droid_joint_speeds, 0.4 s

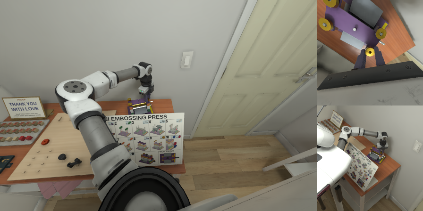R joints -32 106 104 86 74 78 -97, 809 -91 144, 0 1 -100, 73 -68 0, 25. Torso joints 682. Base. Head -15 46. Camera 248 -21 655, 67 -18 -72, -26 -97 0

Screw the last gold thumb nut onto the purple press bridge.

[0.01, -0.03, 0.03, 0.01, 0.03, -0.04, -0.01, 0.86, 0.000, 0.000, 0.000, 0.000, 0.00, 0.00]
